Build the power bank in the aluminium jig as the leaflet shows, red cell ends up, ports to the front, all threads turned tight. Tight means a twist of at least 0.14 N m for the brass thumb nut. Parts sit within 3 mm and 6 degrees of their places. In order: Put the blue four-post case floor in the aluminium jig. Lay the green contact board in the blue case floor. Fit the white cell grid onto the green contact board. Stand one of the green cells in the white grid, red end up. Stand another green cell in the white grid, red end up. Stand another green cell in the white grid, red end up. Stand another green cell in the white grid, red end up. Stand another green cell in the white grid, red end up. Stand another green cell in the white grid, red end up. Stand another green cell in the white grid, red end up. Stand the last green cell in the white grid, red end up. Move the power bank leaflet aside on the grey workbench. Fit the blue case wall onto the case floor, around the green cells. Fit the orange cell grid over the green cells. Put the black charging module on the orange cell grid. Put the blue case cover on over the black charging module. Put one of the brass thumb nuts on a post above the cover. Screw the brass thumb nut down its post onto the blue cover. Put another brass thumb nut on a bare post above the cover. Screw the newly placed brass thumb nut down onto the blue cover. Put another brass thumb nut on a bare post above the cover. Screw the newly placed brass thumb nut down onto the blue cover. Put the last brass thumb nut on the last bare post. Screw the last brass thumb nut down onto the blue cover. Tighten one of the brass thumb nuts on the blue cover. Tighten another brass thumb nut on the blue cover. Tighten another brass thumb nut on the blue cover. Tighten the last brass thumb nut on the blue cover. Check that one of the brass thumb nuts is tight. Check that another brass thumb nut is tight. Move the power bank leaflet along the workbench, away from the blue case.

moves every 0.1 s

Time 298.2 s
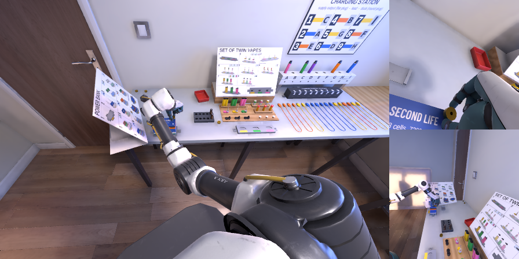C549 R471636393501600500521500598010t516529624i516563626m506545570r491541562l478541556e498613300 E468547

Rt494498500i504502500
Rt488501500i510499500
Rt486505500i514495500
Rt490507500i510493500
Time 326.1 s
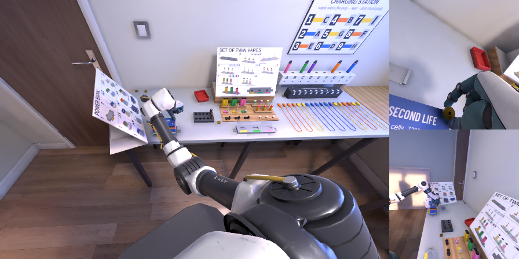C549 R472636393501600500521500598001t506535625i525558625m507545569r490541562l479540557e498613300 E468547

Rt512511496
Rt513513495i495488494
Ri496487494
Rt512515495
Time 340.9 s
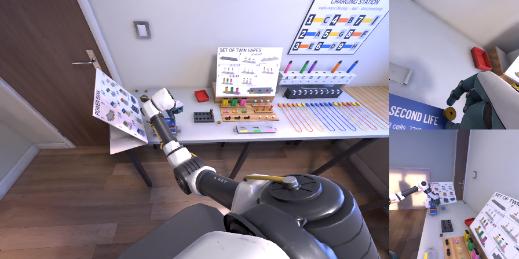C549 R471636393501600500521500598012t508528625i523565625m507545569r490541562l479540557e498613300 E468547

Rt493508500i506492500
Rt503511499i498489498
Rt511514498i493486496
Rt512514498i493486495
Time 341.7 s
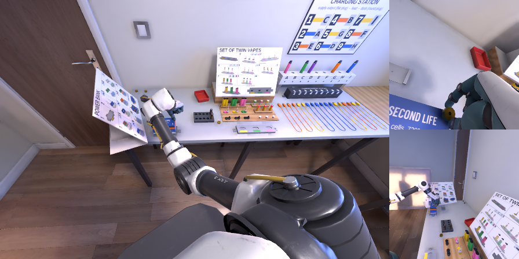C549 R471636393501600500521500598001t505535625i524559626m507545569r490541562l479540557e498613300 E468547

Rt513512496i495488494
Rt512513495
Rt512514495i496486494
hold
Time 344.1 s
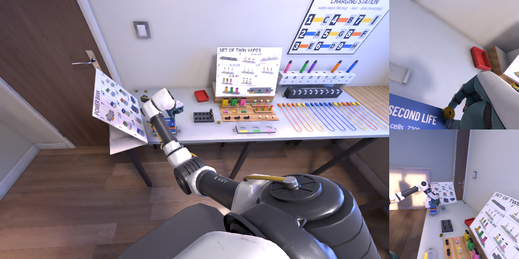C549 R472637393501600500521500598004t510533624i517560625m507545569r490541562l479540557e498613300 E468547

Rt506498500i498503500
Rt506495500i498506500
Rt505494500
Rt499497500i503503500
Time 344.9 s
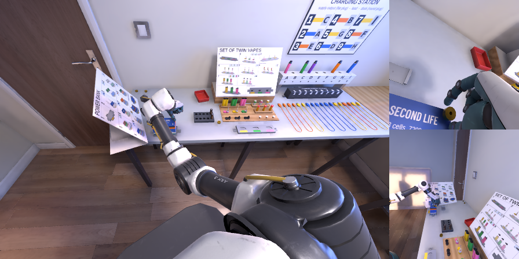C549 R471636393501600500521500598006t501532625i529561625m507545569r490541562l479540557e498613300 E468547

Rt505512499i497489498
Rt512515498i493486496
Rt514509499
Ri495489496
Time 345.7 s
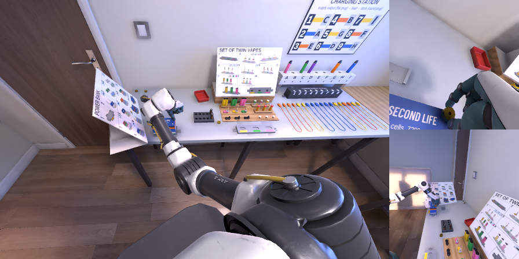C549 R471636393501600500521500598003t507534625i523559625m507545569r490541562l479540557e498613300 E468547

hold
Rt512514495i497487495
Rt511515495
Rt507498500i497502500
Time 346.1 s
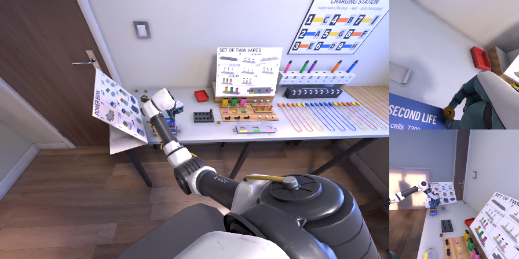C549 R472637393501600500521500598005t511533624i517561625m507545569r490541562l479540557e498613300 E468547

R498498499t505496500i498504500
Rt505495500i499506500
Rt501497500i501504500
Rt494500500i506501500
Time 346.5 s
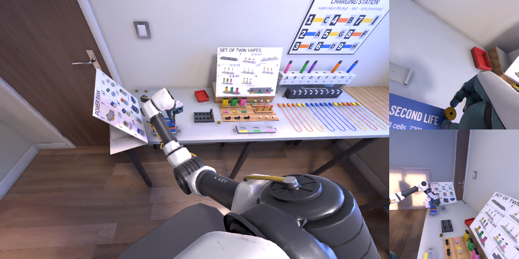C549 R471637393501600500521500598013t515528624i516566625m507545569r490541562l479540557e498613300 E468547

Rt487503500i511497500
Rt486506500i513494500
Rt492508500i508493500
Rt501511500i500490499
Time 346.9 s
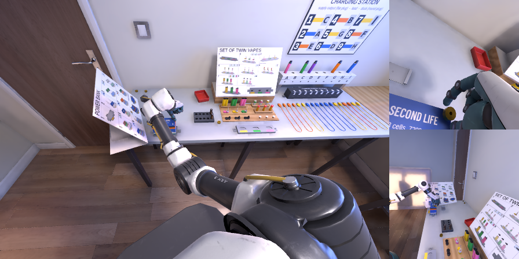C549 R471637393501600500521500598004t501534625i529560625m507545569r490541562l479540557e498613300 E468547

Rt509514498i494486496
Rt512514498i493485495
Rt513509499i494489496
Rt513508499
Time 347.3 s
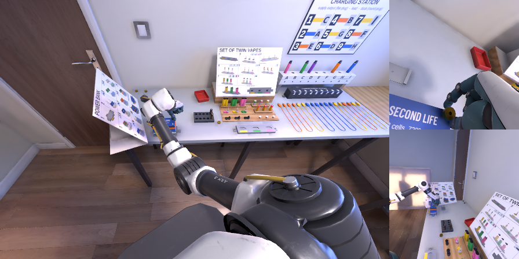C549 R471636393501600500521500598000t504536625i526557625m507545569r490541562l479540557e498613300 E468547

Rt513509497
Rt514511497i495489495
Rt514512496i495488495
Rt514513495i495488494
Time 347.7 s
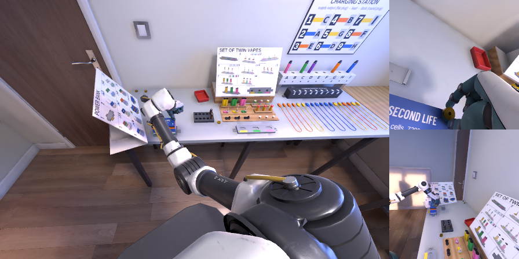C549 R472637393501600500521500598003t507534625i521559625m507545569r490541562l479540557e498613300 E468547

Ri496487494
Rt512515495
Ri499486495
Rt507497500i498503500
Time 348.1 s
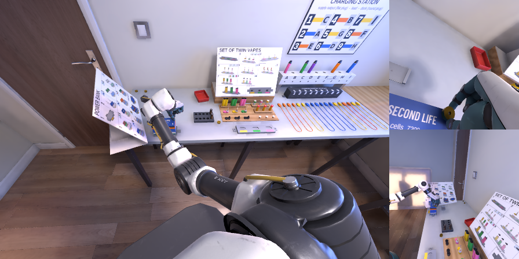C549 R472637393501600500521500598004t510533624i516560625m507545569r490541562l479540557e498613300 E468547

Rt507494500i499506500
Rt505495500i499506500
Rt498498500i504504500
Rt490502500i510499500
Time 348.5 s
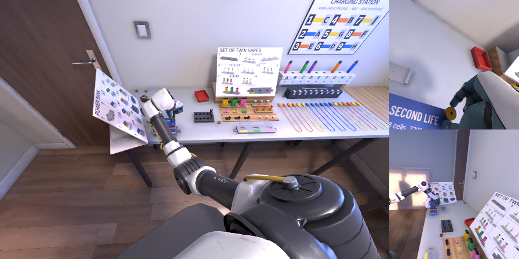C549 R471637393501600500521500598013t513527624i517566625m507545569r490541562l479540557e498613300 E468547

Rt486505500i513495500
Rt489507500i510493500
Rt497509500i503492499
Rt506513499i496488497
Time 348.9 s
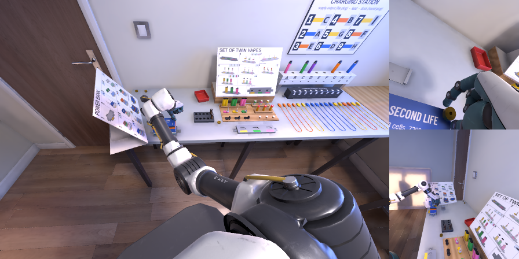C549 R471637393501600500521500598001t501535624i528558624m507545569r490541562l479540557e498613300 E468547

Rt512515498i493485496
Rt513509499i494489497
hold
Rt512510498i495490495
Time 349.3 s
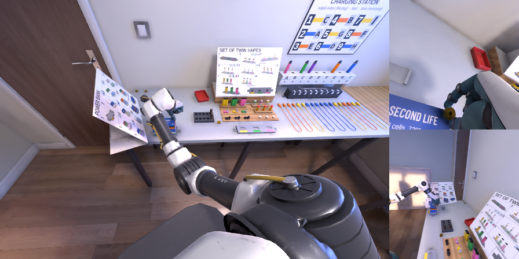C549 R471636393500600500521500598000t504536625i525557626m507545569r490541562l479540557e498613300 E468547

Rt513511497i495489495
Rt514512496
Ri496488495
Rt514514495i496488495
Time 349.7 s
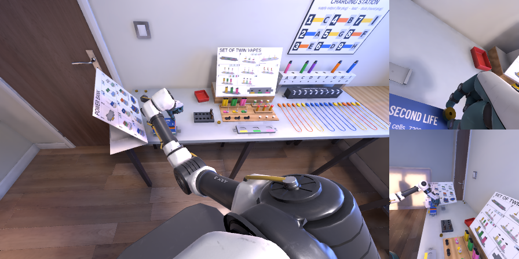C549 R471637393501600500521500598004t507533625i521559625m507545569r490541562l479540557e498613300 E468547

Rt513515495
hold
Rt507499500i497502500
Rt506497500i497505500
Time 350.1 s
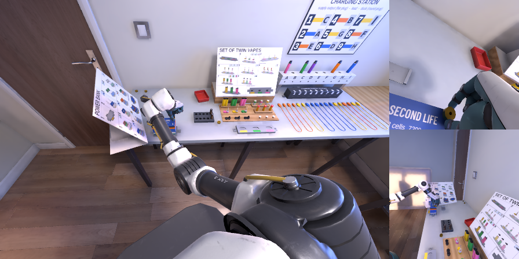C549 R471637393501600500521500598008t512530625i517562625m507545569r490541562l479540557e498613300 E468547

Rt505496500i498506500
Rt499497500i501504500
Rt492500500i508500500
Rt487504500i512496500
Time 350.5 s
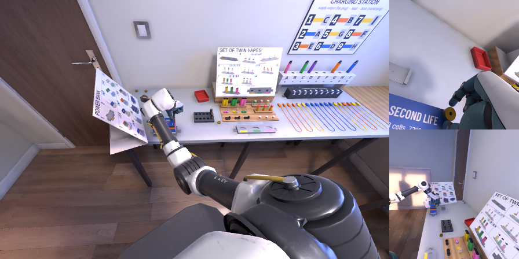C549 R471636393501600500521500598013t511528625i520566626m507545569r490541562l479540557e498613300 E468547

Rt486507500i512493500
Rt493508499i506492499
Rt503511499i499490498
Rt511514498i494486496
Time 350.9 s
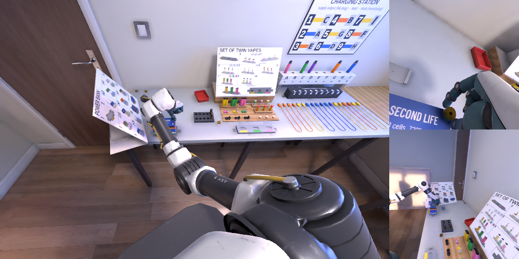C549 R471637393501600500521500598000t502536624i529557625m507545569r490541562l479540557e498613300 E468547

Rt512513498i493486495
Rt512508499i494490496
Rt512508498
Rt513509497i494490495
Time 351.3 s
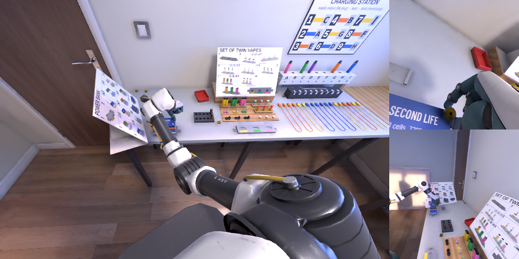C549 R471637393501600500521500598000t503536624i525557625m507545569r490541562l479540557e498613300 E468547

Rt514510497
Rt514512496i495489494
Rt514514496i496488495
Rt513515495i496487495
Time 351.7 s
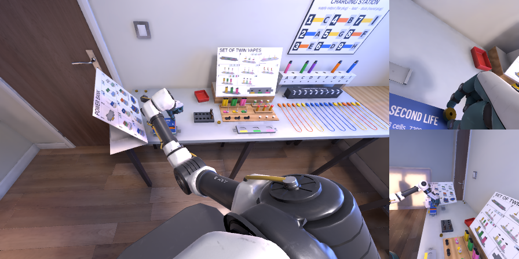C549 R471637393501600500521500598005t507533624i519560625m507545569r490541562l479540557e498613300 E468547

Rt513516495
hold
Rt507498500i499504500
Rt506496500i499506500
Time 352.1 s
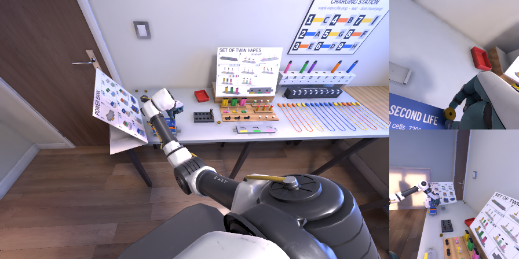C549 R471637393501600500521500598009t512530625i516562625m507545569r490541562l479540557e498613300 E468547

Rt504496500i500506500
Rt496499500i505503500
Rt489503500i511498500
Rt486506500i513494500
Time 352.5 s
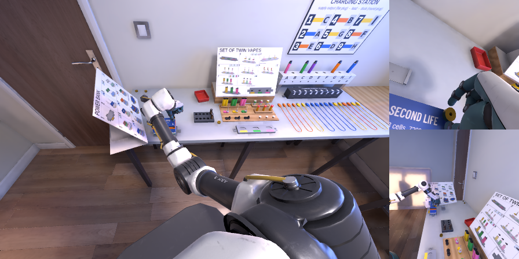C549 R471636393501600500521500598011t507529625i523565625m507545569r490541562l479540557e498613300 E468547

Rt490508500i509492500
Rt499510500i501491499
Rt509513499i495487497
Rt513514497i493486495
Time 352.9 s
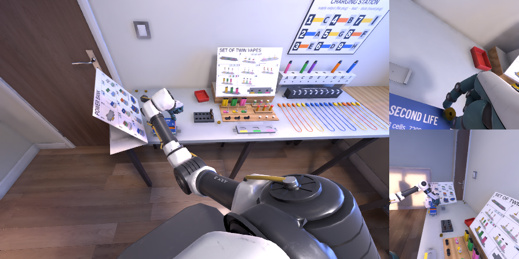C549 R471637393501600500521500598000t502537625i527556625m507545569r490541562l479540557e498613300 E468547

Rt514509498i495490496
Ri495490496
Rt513509498i494490496
Rt513510497i494490495
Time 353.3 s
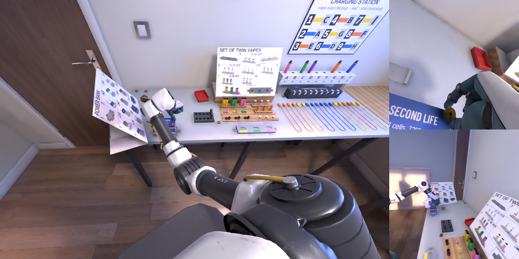C549 R471637393500600500521500598001t504535624i524557625m507545569r490541562l479540557e498613300 E468547

Rt514511496
Rt515513496i496489495
Rt515514496i496489495
Rt515515496i496488495
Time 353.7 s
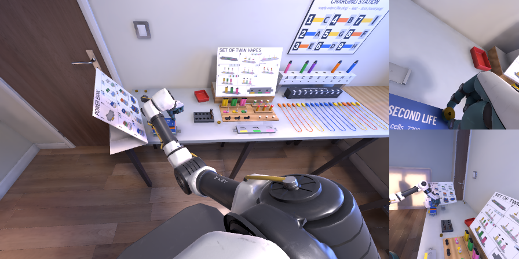C549 R472637393501600500521500598003t508534624i518559625m507545569r490541562l479540557e498613299 E468547

hold
Rt508511496i500489496
Rt508502499i500498499
Rt508494500i499506500
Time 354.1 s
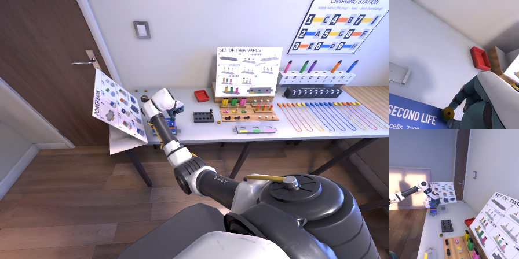C549 R472637393501600500521500598004t508533623i516560625m507545569r490541562l479540557e498613300 E468547

Rt508493501i499507501
hold
Rt502498500i500503500
Rt499499500
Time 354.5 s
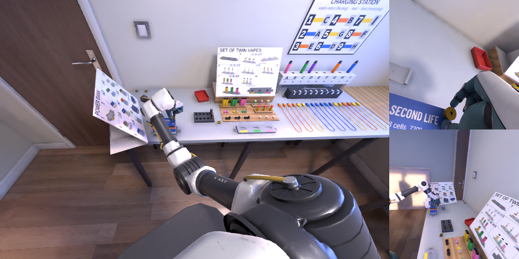C549 R471637393501600500521500598013t516527624i515566625m507545569r490541562l479540557e498613300 E468547

Rt499500500i500501500
Rm500500501
Rm499500502r500499503l500499501
Rl500500502
Rt500499500i500501500m499500502r500499503l500500502
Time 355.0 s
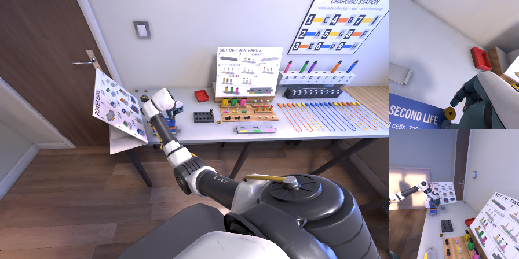C549 R471637393501600500521500598014t515527624i515567625m506544571r490540565l479540558e498613300 E468547

Rm500500502l500500501
R501496499500499500500t500496500i500503500m500500502
R506488500500496500500
R514481501500492500500m500500501l501499501
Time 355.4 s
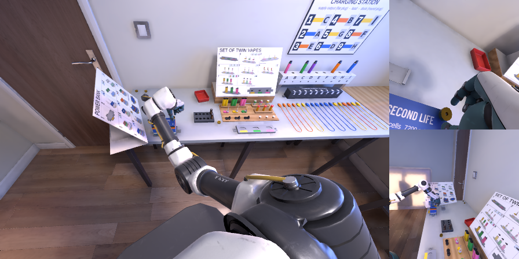C549 R473634393501600500518500598019t515524624i515570625m506544573r490540566l478540559e499613300 E468547

R524485503500487500500m500499501
R531493505500483500500
R535498506500481500500
R534498506500481501500
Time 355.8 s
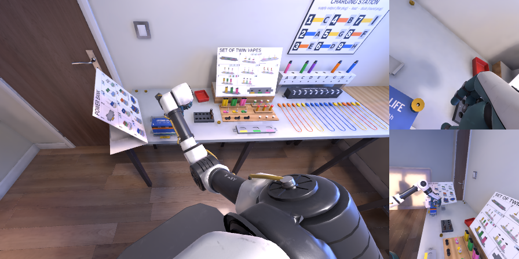C549 R486632396501600500494500600019t515523624i515570625m506544574r490540566l479539560e511617304 E468547

R534498505500481501500
R534498505500481500500
R533498505500481500500
R534498505500481500500
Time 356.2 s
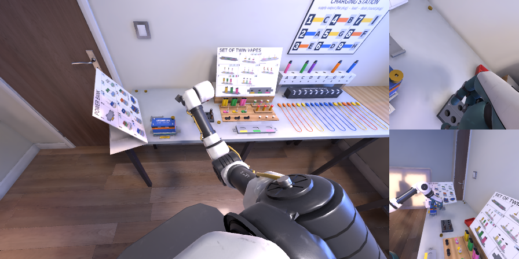C549 R500632399500600500467500594019t515523624i515570625m506543574r490540566l479539560e531618308 E468547

R534497505500481500500
R534498505500481501500
R534498506500481501500
R534498506500481501500
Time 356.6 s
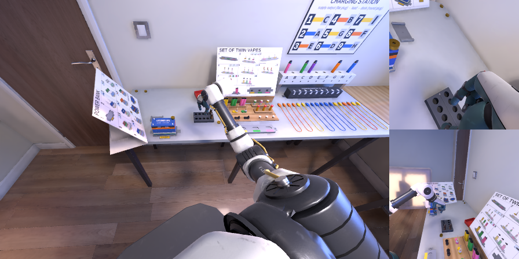C549 R514632401500600500442500582019t515523624i515570625m506543574r490540566l479539560e552613312 E468547

R534498506500482500500
R534498505500481500500
R534498505500481500500
R534498505500481501500
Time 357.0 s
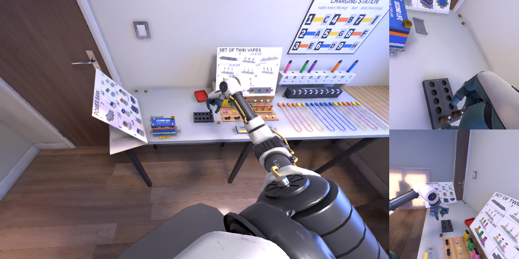C549 R526632404501600500424500566019t515523624i515570625m506543574r490540566l479539560e566603315 E468547

R534503505500481501500
R531511505500483500500
R520528503500489500500
R509541501500494500500
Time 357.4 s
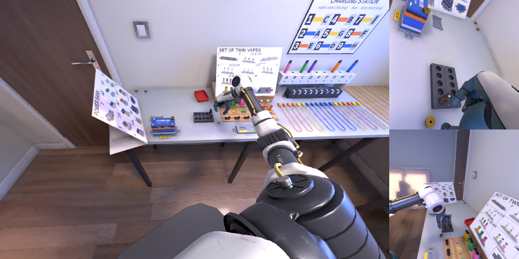C549 R538640406499600500411500546019t515523624i515570625m506543574r490540566l479539560e568597318 E468547

R502542499
R500531499
R500515498
hold
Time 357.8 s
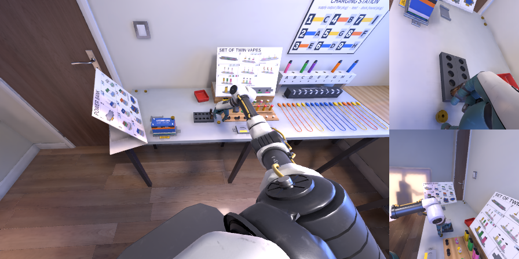C549 R539652406499600500411500545019t515523624i515570625m506543574r490540566l479539560e564600318 E468547

R500498498
hold
hold
hold
R499506498
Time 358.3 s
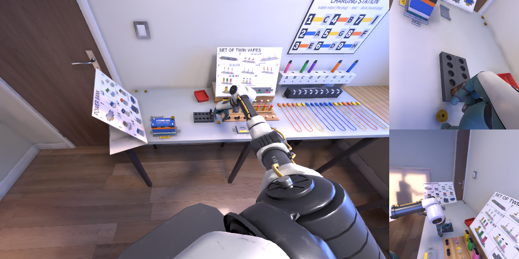C549 R539652406500600500411500545019t515523624i515570625m506543574r490540566l479539560e563600318 E468547

R498513497
R498515497
R499512498
R499506498
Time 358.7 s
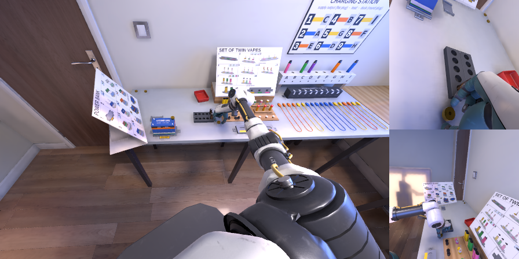C549 R539658406500600500411500545017t515523624i515568625m506543574r490540566l479539560e561601318 E468547

hold
R498500498i499504501
R498500498500500499500t500505500i499498501
Ri500497500
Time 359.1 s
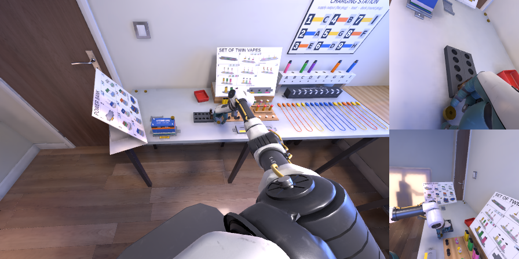C549 R539658406500600500411500545017t515524624i515567625m506543574r490540566l479539560e561602319 E468547

Rt500505500i500495500
R499500498500500500500t500505500i501494500
Rt500504500
Rt500504500i501494500
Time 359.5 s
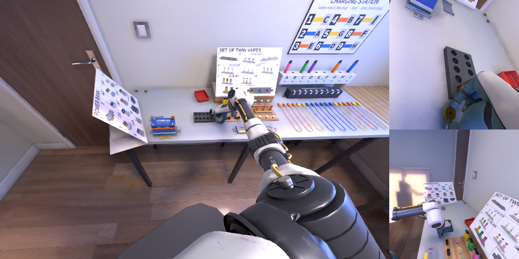C549 R538658407500600501411499545009t515530625i515563626m506543574r490540566l479539560e561602318 E468547

Rt500502499i500495499
Rt501507498i502490497m500500499r500501498l500500498
Rt501513496i502485495m500500497r500500497
Rt501514496i502485495l501500497
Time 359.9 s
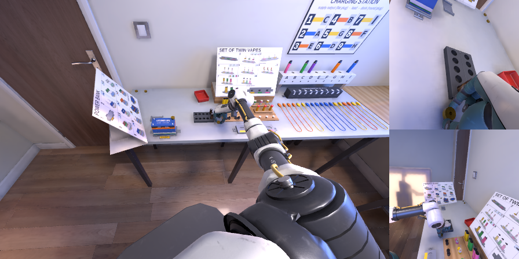C549 R538658407500600501411499545007t515530624i515561626m506544572r490540564l479539558e561602318 E468547

Rt501515496i502485495m500500497r500500497
Rm500500497r500500497l501501497
Rm500500497r500500497
Rm500500497r500500497l500500498
Rm500500497r500500497l500500498
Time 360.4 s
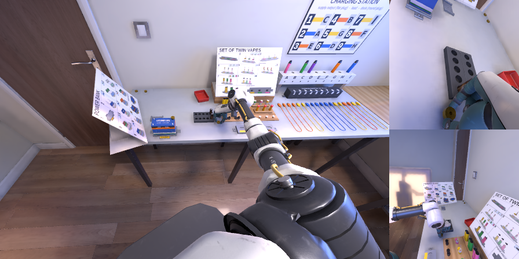C549 R538658407500600501411499545007t515531624i515561626m506544568r490540560l479540555e561602318 E468547

hold
R500491497m500500497r500501498l500501498
R499476497
R494459497500502500500
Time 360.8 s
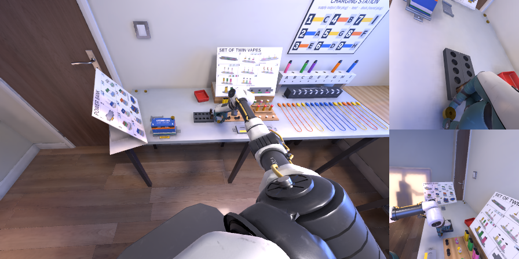C549 R538656406500600500411500545007t515531624i515561626m506544565r490540558l479540552e563602318 E468547

R487449494500505500500m500501498r500501499l500501499
R476450489500509500500
R465457485500512500500
R455471482500515500500r499501499
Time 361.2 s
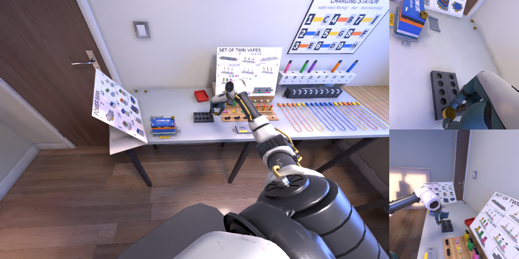C549 R531638404500600501415500553007t515531624i515561626m506545563r490541557l478541551e568602315 E468547

R448483481500517500500
R445492480500519501500
R445496480500519501500
R445497479500519500500
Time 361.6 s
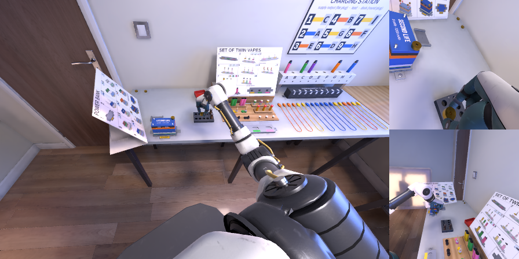C549 R508632395500600501434499575007t515531624i515561626m506545563r490542556l478542551e553614310 E468547

R446498480500519500500
R445498479500520500500
R446498479500519499500
R452500481500517499500
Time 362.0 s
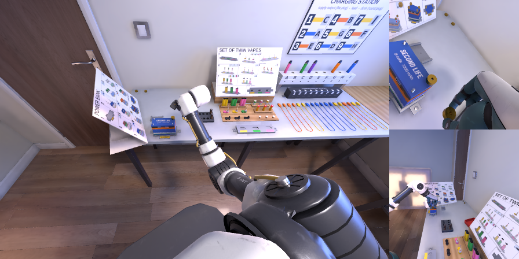C549 R486631387499600500457499590007t515531624i515561626m506545563r490542556l478542551e523622301 E468547

R462504485501513499500
R477506491501508499500
R490503496
R498500499500501500500
